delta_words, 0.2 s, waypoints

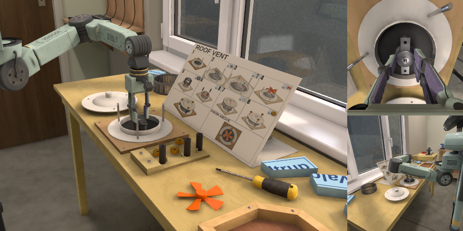R -114 505 1152, 0 100 0, -86 -1 -50, 36. Base. Camera 568, 0 40 92, 100 -1 0

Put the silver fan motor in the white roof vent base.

R left 1 down 5 tipaway 0 close 13 B500500500
